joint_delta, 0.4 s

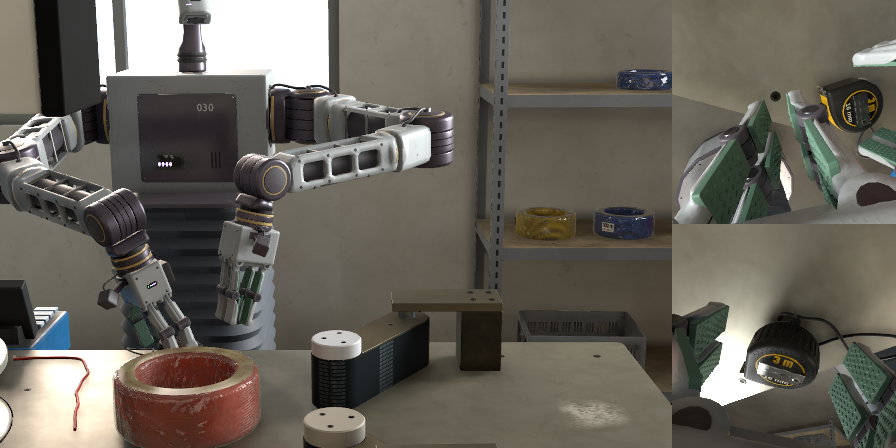R joints 79 9 -84 55 -83 81 -83, 664 48 35, -14 29 -95, -81 -59 -6, 96. L joints 87 47 -92 99 -92 71 -90, 616 154 74, 15 -21 -97, 60 -76 26, 18. Torso joints 267. Camera 2207 357 576, -98 -2 -22, -2 100 -1

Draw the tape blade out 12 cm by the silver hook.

R472537522534525465611494 L489480497482490489504500 T507
